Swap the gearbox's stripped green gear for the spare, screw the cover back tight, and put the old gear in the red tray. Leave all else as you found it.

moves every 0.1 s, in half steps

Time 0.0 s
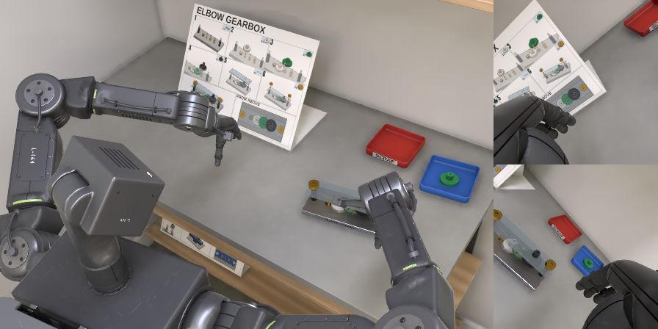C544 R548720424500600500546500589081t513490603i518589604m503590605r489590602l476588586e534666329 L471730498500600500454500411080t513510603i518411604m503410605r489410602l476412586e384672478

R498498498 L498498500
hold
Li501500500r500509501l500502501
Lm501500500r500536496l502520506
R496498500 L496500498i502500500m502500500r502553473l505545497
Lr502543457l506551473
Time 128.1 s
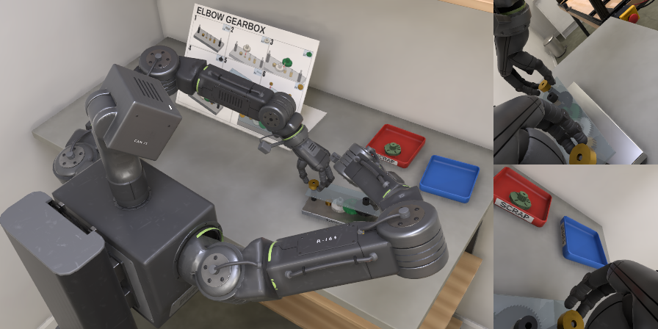C544 R557752467499600499585501553027t512519604i521559605m504559605r492535547l482534543e547685382 L520752487500600501412499547025t512480604i520442605m504442605r492465547l482465542e434690528

R502498496502386500500e501572420 L496498496498388500500i500498500m501499500r500501503l500501502e516436469
R502498498502382500500r500500502l500499502 L498498498498382500500t501500500r499499504l501502505
R500498500502378500500t501500500m501501500r500499505l500499504 L500496502500376498500r500501505l500501503
R500498500504376500500r500499504 L500496502502374498500
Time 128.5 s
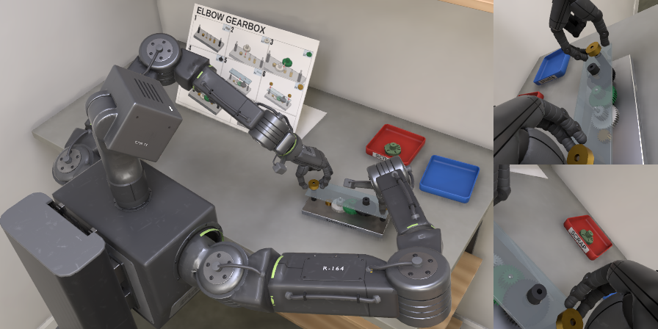C544 R558752466499600498528502596028t512519604i521559605m504559605r492534550l482533545e547695371 L520752486499600499403499477027t512481604i520441605m505441605r492465552l482467547e439681522

R500496500504376500500i499501500 L498496500502374498500r500501503l500500501e573476427
R500498500504376502500r500500502l500500501 L498498500502374498500r500500502l501501503
R498498502504374502500l500500501 L498498500502374500500e574488413
R496498504504376504500t500501500i500499500m500499500r499500503l501499503e516512589 L496500500502376502500i500501500m500501500e571474390
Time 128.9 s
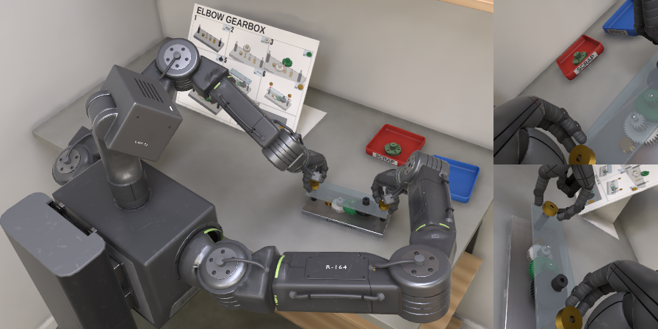C544 R559752466501600499453501588028t512519604i520560605m505560605r492534553l482533547e549699378 L520752486501600499447500415027t512481604i520440605m505441605r492466555l482467549e451678510

R494496504502392502500t500505500i500496500m500495500 L496498498502392502500t500496500i500504500m500504500e558462384
R494494502502414502500l500500502 L496496496502414500500e543466395
R494496500500446502500t500504500i500496500m500495500 L496494496502446500500i499504500m500504500
Rt500501500i500499500m500499500 L496496498500474500500t500502500i499504500m500499500e514494465
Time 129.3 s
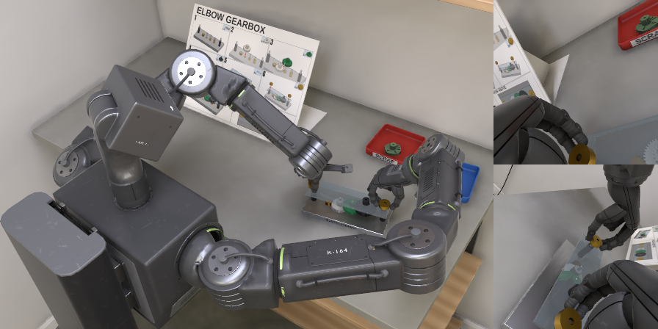C544 R558752467499600501413499549022t513522605i520557605m505556605r491534555l482533550e551700390 L520752486501600500500500400022t512478604i520444605m505443605r492466555l482467550e459672492

Rt501509498i500497499m500496498r500500499l500500499 Lt500499500i499501500m500501500
Rt501517495i499494498m500493497r500500497l501500498 L496498498t501491498i499504499m500505498r500500499l500500499
R496498498500500498500t501521493i499492498m500491497 Lt501488497i499505498m500506498r500500497l500500498
Rt500515496i499494499m500494498l501501498 Lt501492498i499505498m500505498
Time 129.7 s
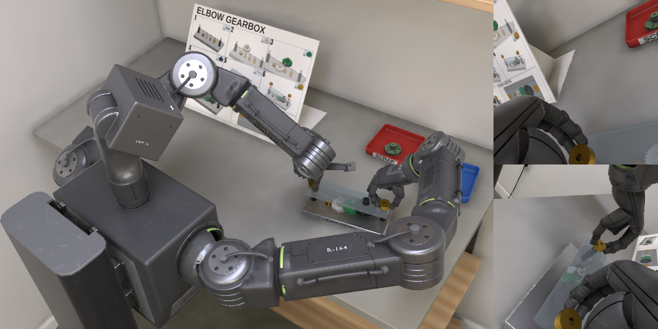C544 R558752467499600500411499546019t513524604i520556605m505555605r491534553l482533548e551700391 L520752486501600500504500400019t512476604i520444605m505443605r492466554l482467549e460672490

Rt500514496r500500498l501500498 Lt501491498i499506498m500506498l501500498
R496498500500502500500r500500498l500500498 L496498500500502500500t501489497i499507498m500507497r500500498l501500498
R496498500500534500500r500500498l500500498 L494498500500534500500t501488496r500500498e488510537
R496498498498576500500r500500498l500500498 L494498500500576500500r500500498l500500498e466524586
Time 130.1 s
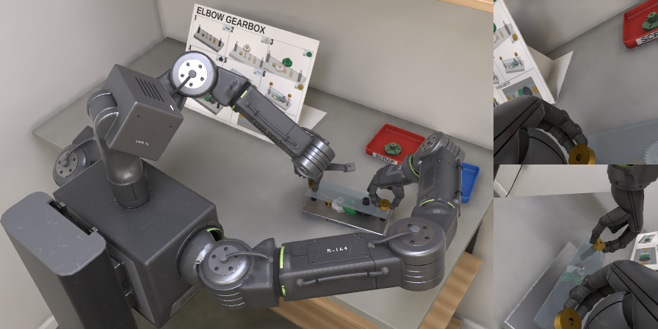C544 R558752467500600500412500548019t513523604i520555605m505555605r491533551l482533546e551699390 L520752486500600500502500400019t512476604i520444605m505444605r492466552l483467547e459672492

R496498498498608500500t501515495m500493497r500501498 L494498500500608500500t501487496i499508498m500507498r500500498l500500498e450550623
R496498500500620500500t502517495i499493498m500491497r500501498l500501498 L496498500500620500500t500485495i499509497m500508497r500500498e437556626
R498498500502622498500t503519494i499492497m499490496 L496498500500622498500t500484495i499510497m499509497r500499498l500499498
R496498500502622498500i499491497r500501499 L496498500500622498500
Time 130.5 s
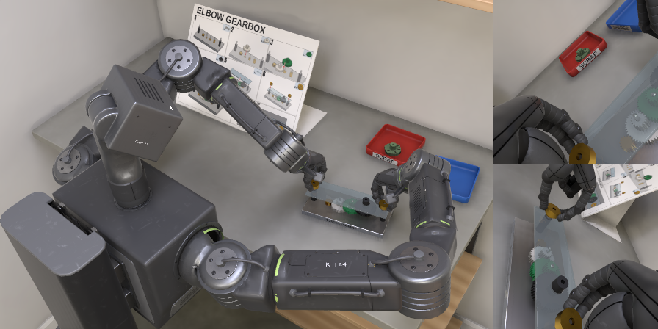C544 R558752467500600498468502595018t512524604i520555605m505555605r492534548l482534544e549697375 L520752486499600500434500425018t514475603i520445605m505444605r492466549l483467544e449679513

R496498500502622500500r500501499l500501499 L496498500500622498500m500509497
R496498500504622500500t503519493 L496498502500624500500r499499499l500499499e434516560
R496498500502620500500 L498498502498622498500
R496496502502616498500 L498498502498616498500
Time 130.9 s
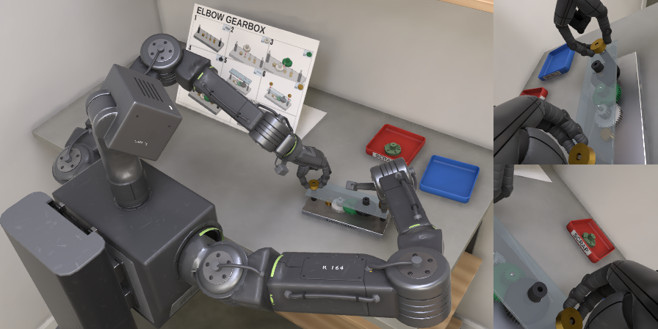C544 R558752466499600499541501591018t512525604i521555605m504555605r492535547l482535543e547693371 L520752487499600501400499491018t513475604i520445605m505444605r492465548l482466543e437682524

R498496502500614498500 L498498500498612498500
R498496502500612498500 L498498500498612498500
R498498502500614498500e503462598 L500498500498614498500
R498498502498618498500e492438618 L498498502498618498500t501483494r500499499l500499500
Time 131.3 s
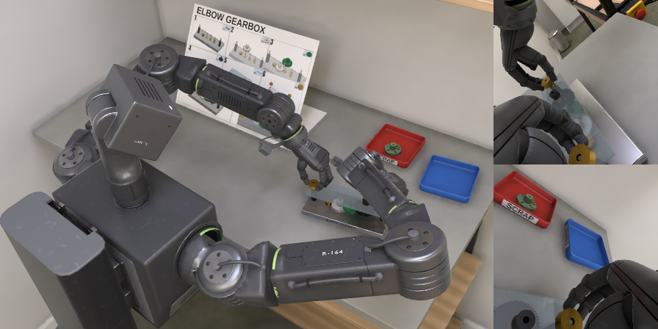C544 R558752467499600500586501551018t511524604i521555605m504555605r492535547l482535543e549689383 L520752487499600501413499550018t513476604i520445605m505444605r491465548l482465543e435694529

R498496500498604498500t502511497i499495499m500495498e478424617 L498498500498604498500t500490497i499505499m500505498
R498496500498570498500t501501500i500499500m500499500e478440585 L498498498496570498500t500499500i500501500m500501500r500501500l500501500
R498496498498526498500t501499500i500501500m500501500e483460541 L498498498498526498500t500501500i500499500m500499500r500501501l500501500
R498496498498484500500t501499500i500502500m500502500 L498498498500482500500t499501500i500499500m500498500
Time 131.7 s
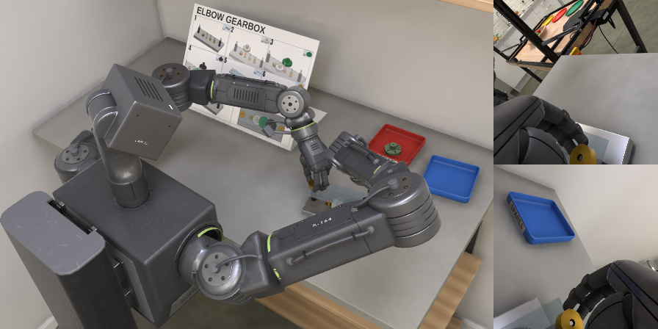C544 R558752467500600501600500497021t510522604i521555605m504556605r492535547l482535543e546678397 L520752487500600499453501588021t513478604i521444605m505444605r492465547l482466543e440704527

R498498498498446500500t501499500i500503500m500502500e498494464 L496498498502444500500t499501500i500498500m500497500
R498498498498412500500t501499500i500503500m500502500e509526422 L498498498502410500500i500498500
R496498500500392500500t500499500i500501500e517566397 L498498498500392498500t500501500
R498498498500386500500e517592391 L496496498498388498500
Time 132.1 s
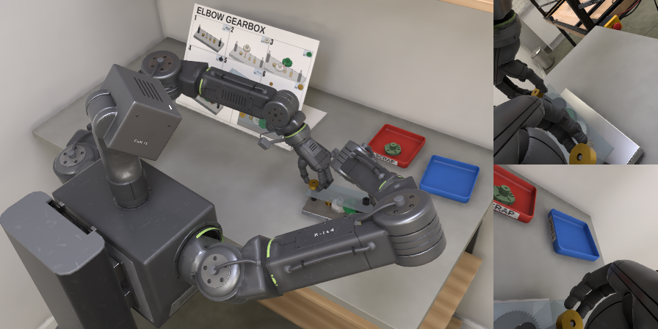C544 R557752467499600500591501542025t512521604i521558605m504558605r492535547l482535543e547682386 L520752487500600501418499557024t512479604i521442605m505441605r492465548l482466543e435694529

R500498496502388500500t500499500r500500501l500500501e508584406 L496496498498390498500t500501500r500500501l501500501e504408470
R502498496502384500500t500499500 L496498498498386500500t500501500i500499500r500501503l501501504e520448469
R500498498502380500500i500501500r500500502l500500502e497542454 L498498500498380498500t500501500
R500498500504376500500t501499500m501501500r500500503l501498504 L500496502500376498500t500501500i499499500
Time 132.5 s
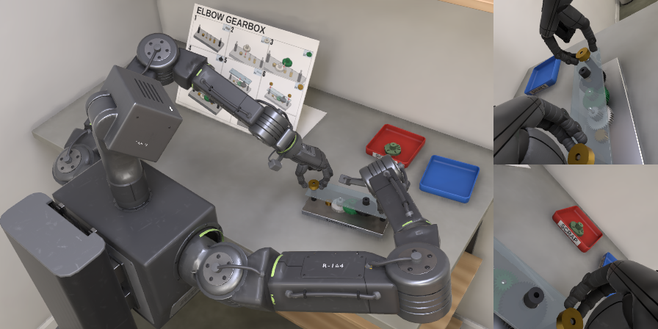C544 R558752466499600498549502587026t512520604i521558605m504559605r492535548l481535544e547694372 L519752486499600500400499500026t512480604i521441605m505441605r492466550l482466545e437682524

R502496500504376500500r500499503 L500496500502374498500r500500502
R502496500504376500500i499501500r500500502l500500502 L500498498502374498500l500500501e575476421
R500498502504376502500r500500502l500500501 L498498498502374498500r500500502l500500501
R496496504504374502500l500500501e517518577 L498498500502374500500r500500502l500500501e574484407
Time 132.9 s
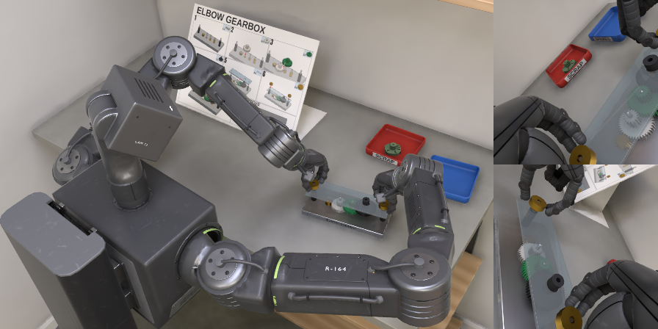C544 R559752466501600498465502594028t512519604i520560605m505559605r492535552l482534547e549698375 L520752487501600499436500423027t512480604i520441605m505441605r492466552l482467547e449678512

R494496504504380504500t500503500i500498500m500497500r500499504l501499503e514508591 L496498500502380502500t500497500i500502500m500503500r500500503l500500503e567472390
R494496502502398502500t500505500i500496500m500495500r500499503 L496498498502398502500t500496500i500504500m500505500e554464387
R494496500502424502500 L496496496502424500500t501501500i500504500m500505500e538472404
R494496500500456500500t500504500i500496500m500495500 L496496496500456500500t501501500i500504500m500505500
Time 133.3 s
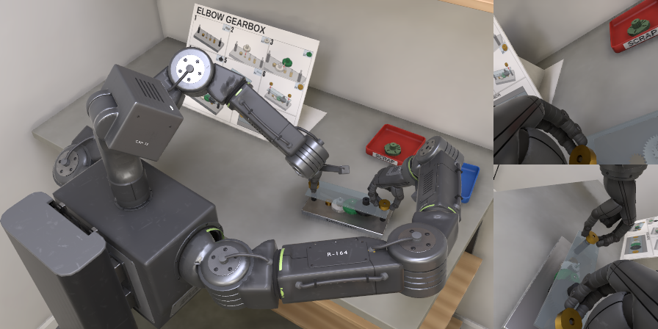C544 R558752467500600501415500553022t513522604i520557605m505556605r492534555l482533550e551699389 L520752487501600500495500400022t512479604i520444605m505444606r492466555l482467550e458673494

Rt500503499i500499500m500498499 L496496498500480500500i500504500m500500499
Rt501511497i499496499m500495498r500500498l500500498 Lt500496500i500501500m500503499
Rt501519494i499493498m500492496 Lt501488497i499504498m500507497r500500498l500500498
Rt501521493i499492498m500491496r500500497 Lt502481494i499508497m499510496
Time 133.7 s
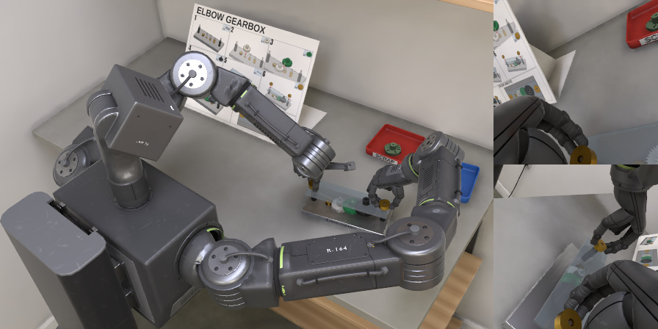C544 R558752467500600500411500546019t513523604i520555605m505555605r492534554l482533549e551700391 L520752487501600500504500400020t513478604i520445605m505445605r492466555l482467550e459672491

R496498500500510500500t501521493i499492498m500490496l501500498 L496500498500510502500t501486496i499507498m499509497r500500497l501500498
R496498500500546500500i499492498r500500498 L496500500500548502500t501489497l501499498e483510545
R496498500500586500500r500500498l501500498 L496500500500586502500m500508497r500500498e462528594
R498498500500612500500r500500498l500500498 L496498498498612500500r500500498l500500498e445554629
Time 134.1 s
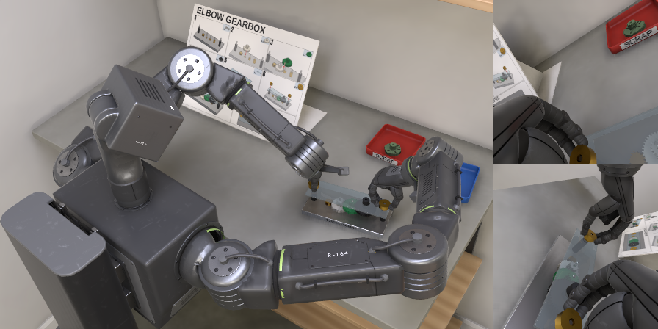C544 R558752467500600500425500567018t512524604i520555605m505555605r492534551l483533547e551699385 L520752487499600500479500402018t514477604i520445605m504446605r492466552l482466547e457673498

R498498500500622500500 L498498500498620498500t499487497i499508498m500508497r500500498l500500498e436552620
R498498500502622500500r500500498l500500498 L498498500500622498500t499485495i499509497m500510496r500500498
R498498500502622500500 L496498498500622498500t500483495i499510497r500500498l500500498
R496498500502622500500 L496500498500624498500t500482494i499509497r500499498
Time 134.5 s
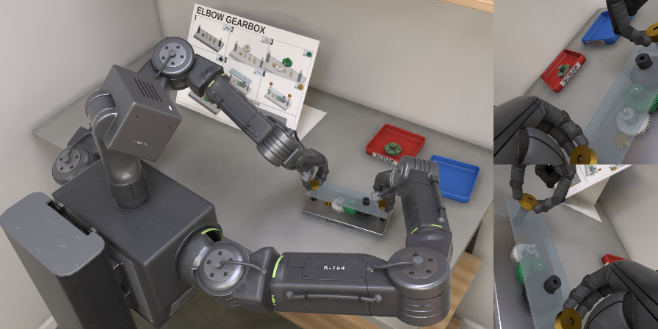C544 R558752466500600499492501600018t512524604i520555605m506555605r492533549l482533544e548696372 L520752487499600500418500443018t513477604i520446605m505446605r492466550l482466545e445680517

R496498500502622500500r500501499l500501499 L496500498498624500500l500499498e436518558
R498496502502618500500 L496498500498620500500r500499499
R498496500502616498500 L496498500498614498500
R500498500500614498500t503520493r499501499l500501499 L498498500498612498500
